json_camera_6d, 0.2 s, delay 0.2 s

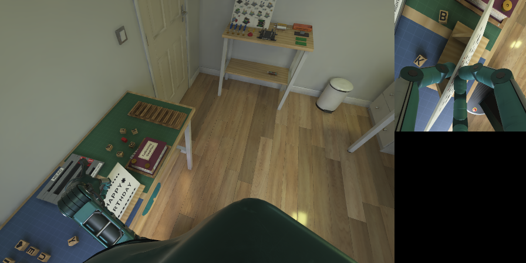R -361 222 703, 7 28 96, 93 32 -16, 5, tips 0 -15 151, 6 3 147, -9 5 149. Base. Head -52 52. Camera 870, 0 -62 -78
{"arm": {"position": [-0.361, 0.222, 0.703], "rotation": [0.352, -0.906, 0.236, 0.933, 0.321, -0.162], "gripper": 0.005, "thumb": [0.000, -0.015, 0.151], "index": [0.006, 0.003, 0.147], "middle": [-0.009, 0.005, 0.149]}, "base": [0.000, 0.000, 0.000], "head": [-0.900, 0.902]}

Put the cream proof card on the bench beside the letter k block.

{"arm": {"position": [-0.366, 0.224, 0.708], "rotation": [0.333, -0.912, 0.241, 0.941, 0.304, -0.150], "gripper": 0.009, "thumb": [0.000, -0.016, 0.150], "index": [0.007, 0.004, 0.147], "middle": [-0.010, 0.006, 0.149]}, "base": [0.000, 0.000, 0.000], "head": [-0.899, 0.902]}
